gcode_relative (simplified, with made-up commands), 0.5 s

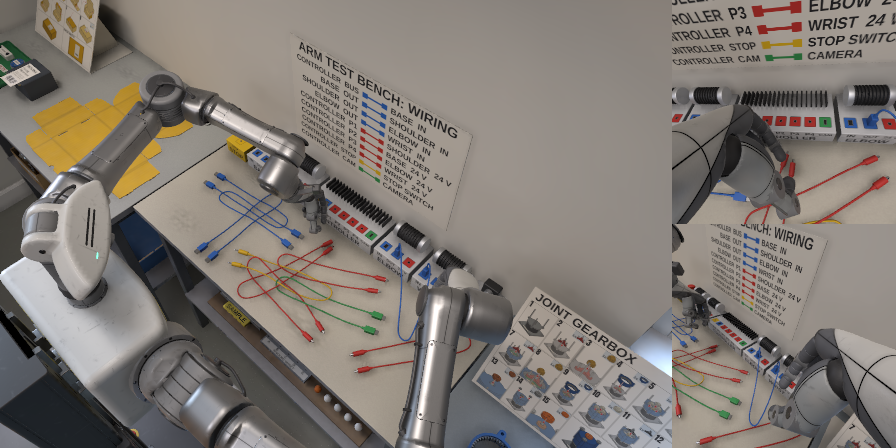R 522 -421 1122, -13 32 -94, 93 37 0, 13, tips 15 30 134, 16 71 135, 7 47 80, -11 43 71. L 596 -37 955, -11 -44 -89, -86 -41 31, 11, tips 16 -31 123, 18 -70 124, 6 -47 80, -11 -44 71. Base. Camera 8 -637 2058, 45 41 -79, 68 -73 0

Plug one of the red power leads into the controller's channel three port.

T1 G91 G1 X-0.3 Y-0.1 Z0.1 A0.0 B0.0 C0.0 S12.9
T2 G91 G1 X-13.0 Y-87.9 Z-22.2 A1.2 B-13.1 C7.3 S10.6
